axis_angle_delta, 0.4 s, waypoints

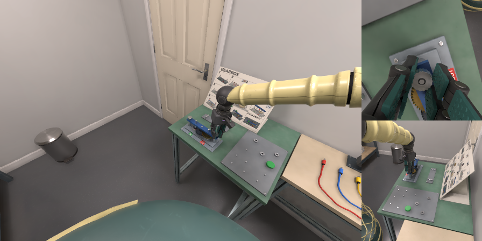R 614 206 91, 0 0 -100, -72 70 1, 22. Camera 115 51 641, 57 45 -69, 63 -78 0

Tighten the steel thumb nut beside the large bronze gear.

position: -0.1 0.1 0.1; rotation: 0.01 0.01 -1.00 48.0; gripper: 0.0
